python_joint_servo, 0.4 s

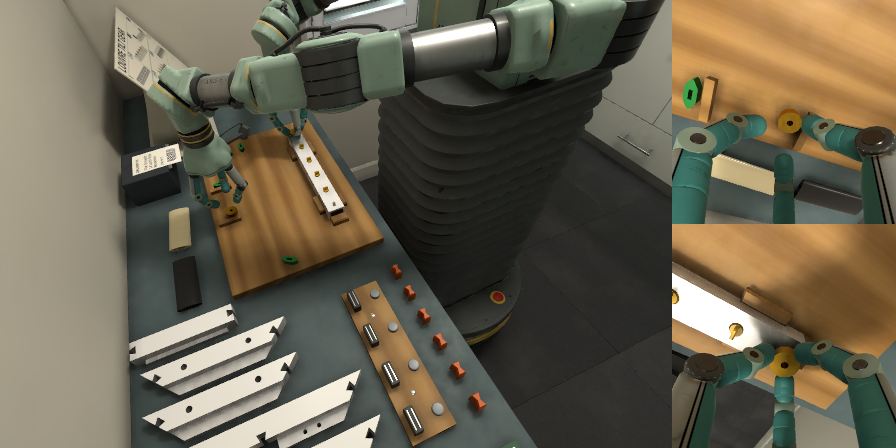R joints 59 48 -67 126 116 -124 -154, 391 -219 828, 0 1 -100, -1 -100 -1, 20, tips 0 -17 146, 16 9 146, -16 10 146. L joints 89 -11 -112 37 134 -91 33, 604 -63 834, 0 0 -100, -76 65 0, 35, tips 0 26 147, 22 -13 147, -22 -13 147. Torso joints 325. Base. Camera 558 547 1368, -20 -61 -77, -91 40 -8
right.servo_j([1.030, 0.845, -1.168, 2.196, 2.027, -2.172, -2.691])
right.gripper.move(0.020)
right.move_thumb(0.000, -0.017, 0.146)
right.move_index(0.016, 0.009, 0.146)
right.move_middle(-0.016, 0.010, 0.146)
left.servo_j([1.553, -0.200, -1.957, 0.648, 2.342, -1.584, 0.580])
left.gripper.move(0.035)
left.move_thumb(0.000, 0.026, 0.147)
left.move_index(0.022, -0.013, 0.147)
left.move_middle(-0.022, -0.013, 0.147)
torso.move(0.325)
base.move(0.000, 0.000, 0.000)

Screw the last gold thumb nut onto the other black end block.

right.servo_j([1.028, 0.845, -1.167, 2.195, 2.025, -2.171, -2.694])
right.gripper.move(0.006)
right.move_thumb(0.000, -0.011, 0.144)
right.move_index(0.009, 0.004, 0.143)
right.move_middle(-0.009, 0.005, 0.142)
left.servo_j([1.545, -0.205, -1.960, 0.639, 2.327, -1.571, 0.578])
